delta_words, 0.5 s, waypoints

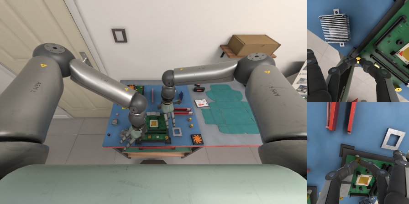R 82 627 336, 2 100 -10, 33 -10 -94, 2, tips 0 -9 143, 23 89 140, 0 11 146, -23 86 141. L -87 625 193, -8 100 -6, 82 9 56, 4, tips 0 12 145, 23 -102 129, 0 -9 146, -23 -101 130. Base. Head 0 54. Camera 690, 0 81 58, 100 0 0

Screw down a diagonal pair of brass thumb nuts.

R down 6 tipnear 1 cw 66 close 2t500510495i500489505m500477489r500493504 L right 2 down 5 near 1 tipnear 1 cw 67 tipright 1 open 5t500500500m500494503r500498499 B500500500
